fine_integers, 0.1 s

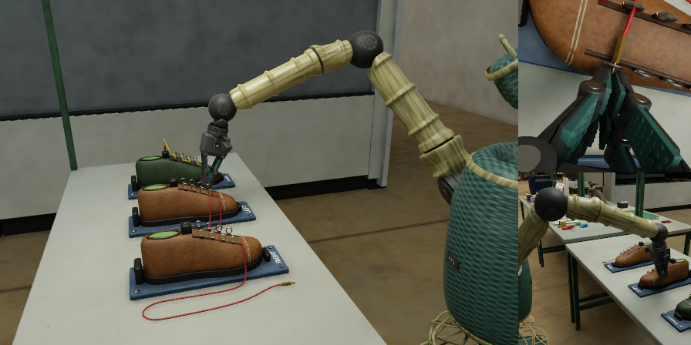R 853 -323 925, 25 14 -96, 94 21 28, 3. Camera 767 969 1426, -6 -94 -35, -100 7 -1
85297,-32290,92541,18655,23549,4110,253

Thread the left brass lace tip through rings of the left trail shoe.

85170,-32488,92584,18658,23539,4115,0
